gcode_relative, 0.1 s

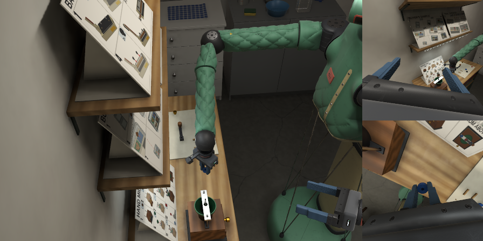R 717 112 163, 0 0 -100, 63 -77 0, 24. L 528 610 683, 82 -55 -16, -57 -74 -35, 110. Base. Camera 862 1073 1495, -4 -70 -72, -99 10 -5

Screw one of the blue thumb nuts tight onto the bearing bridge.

T1 G91 G1 X-6.4 Y21.2 Z6.4 A-0.1 B0.1 C0.9 S0.0
